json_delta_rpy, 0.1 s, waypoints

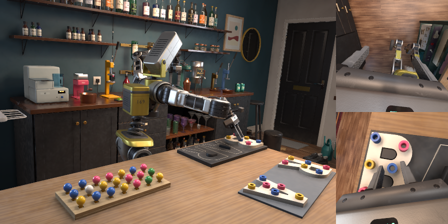R 410 -376 57, 35 -45 -82, -80 -61 0, 42. L 314 254 284, 0 0 -100, 0 -100 0, 110. Base. Camera -626 -1509 473, 45 87 -20, 89 -44 6

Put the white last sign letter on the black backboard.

{"right": {"position": {"x": 6.1, "y": -23.9, "z": 29.3}, "rotation": {"roll": 0.1, "pitch": 0.0, "yaw": 0.1}}, "left": {"position": {"x": -0.1, "y": 0.1, "z": 0.0}}, "base": {"forward": -0.2, "left": 0.0, "turn_left": 0.0}}
